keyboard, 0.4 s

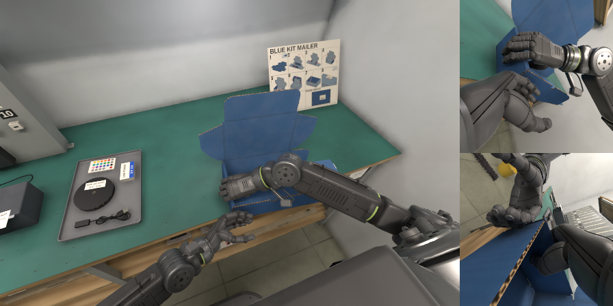R 5 558 302, -29 90 33, -91 -15 -38, 2, tips 14 39 101, 17 54 104, 3 53 104, -11 52 103, -23 53 91. L 51 536 199, 100 0 2, 2 -21 -98, 42, tips 13 -11 104, 18 -68 106, 3 -63 105, -11 -68 102, -23 -70 92. Base. Head -20 50. Camera 1399, 0 77 64, 100 0 0

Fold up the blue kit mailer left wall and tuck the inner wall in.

R> x2 ring -1 0 0 L> s9 z5 middle 1 -4 0
